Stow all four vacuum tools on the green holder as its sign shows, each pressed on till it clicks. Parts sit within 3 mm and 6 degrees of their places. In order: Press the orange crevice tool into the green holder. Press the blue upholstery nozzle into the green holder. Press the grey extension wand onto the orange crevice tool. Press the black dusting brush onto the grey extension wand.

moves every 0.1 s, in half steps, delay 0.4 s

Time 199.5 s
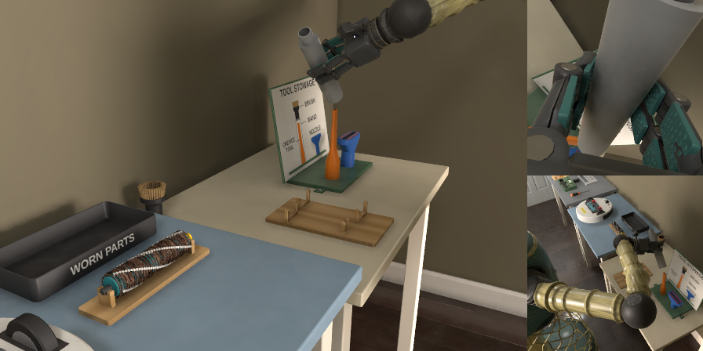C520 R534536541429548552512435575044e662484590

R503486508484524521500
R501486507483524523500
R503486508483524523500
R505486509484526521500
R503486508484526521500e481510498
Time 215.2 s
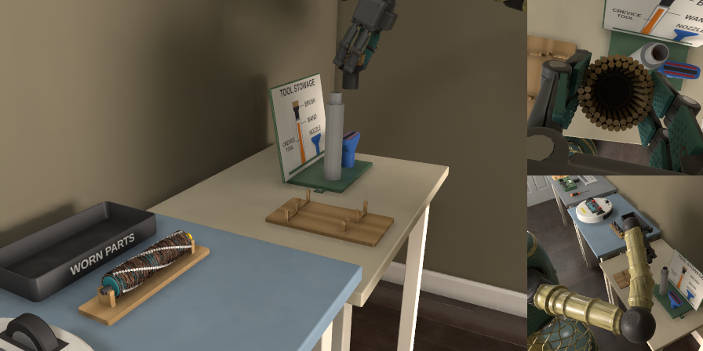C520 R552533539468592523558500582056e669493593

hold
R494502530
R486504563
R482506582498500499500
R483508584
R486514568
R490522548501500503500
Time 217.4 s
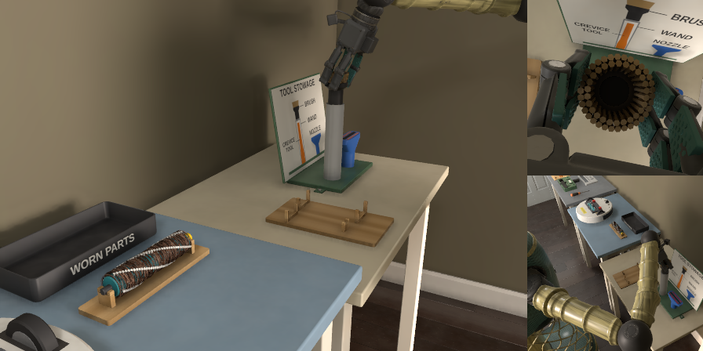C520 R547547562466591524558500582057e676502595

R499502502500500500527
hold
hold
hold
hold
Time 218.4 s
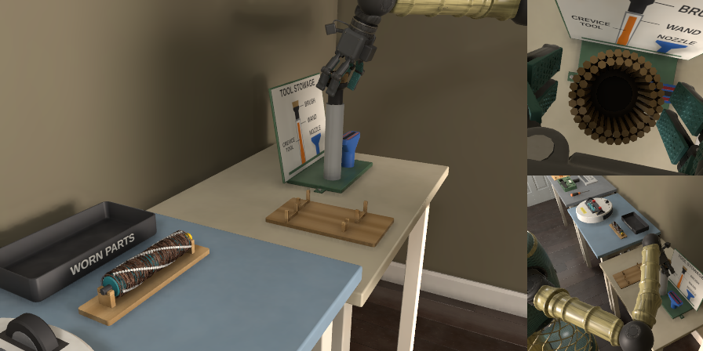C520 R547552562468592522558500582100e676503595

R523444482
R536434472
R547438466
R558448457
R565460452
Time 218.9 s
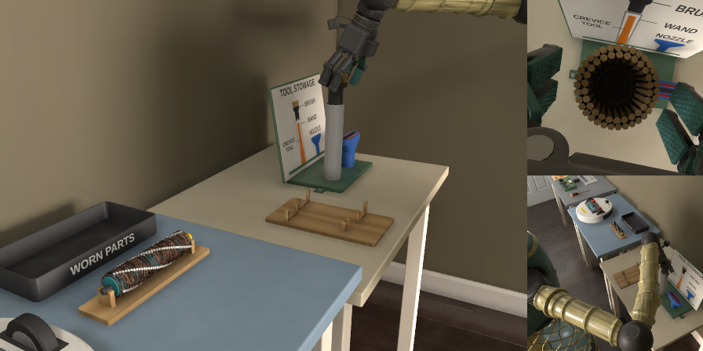C520 R549548561468592523558500582100e677502595

R563470455
R553476462e524504500
R530488476e513506501
hold
hold
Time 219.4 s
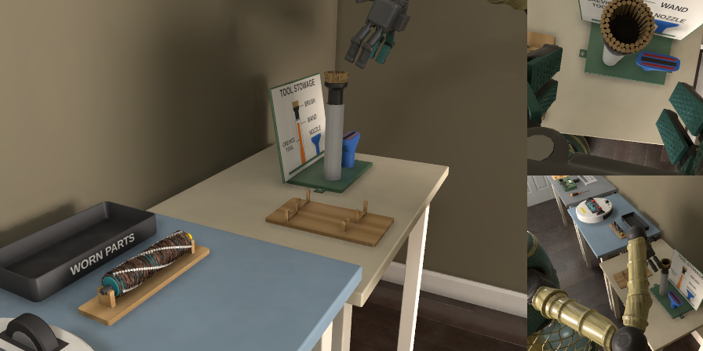C520 R563533550467592523558500582100e685499595

hold
hold
hold
hold
hold
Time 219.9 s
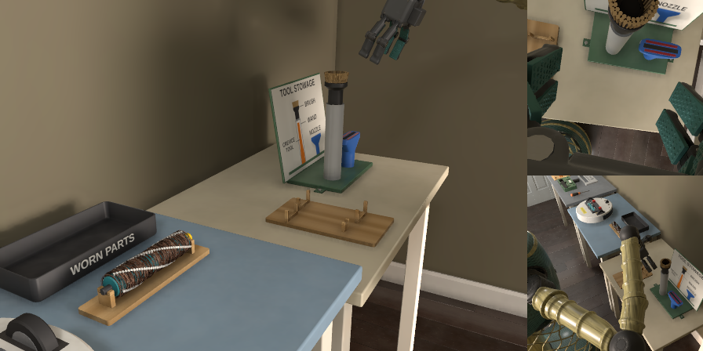C520 R569531546468592523558500582100e688500595

R501500498
hold
hold
hold
hold
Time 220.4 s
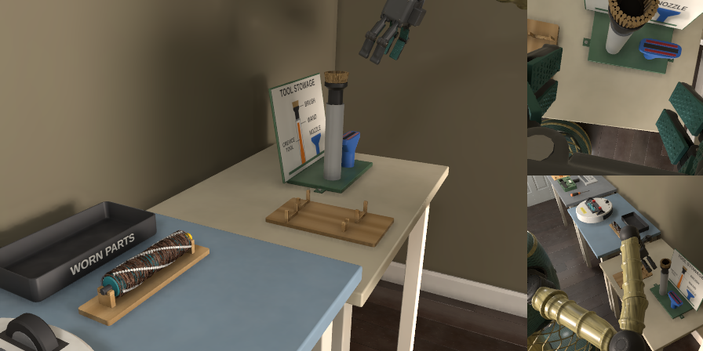C520 R569531546468592523558500582100e688500595

hold
hold
hold
hold
hold
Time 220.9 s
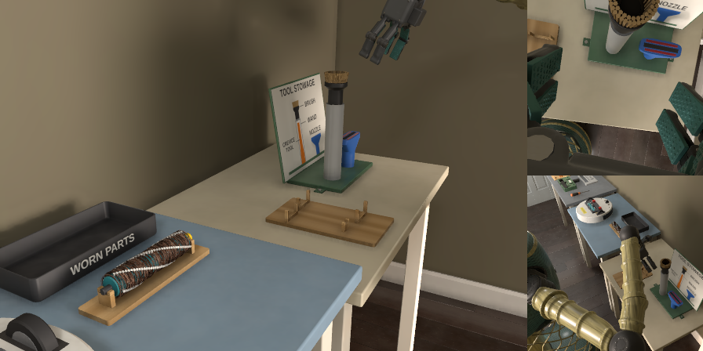C520 R569531546468592523558500582100e688500595

done
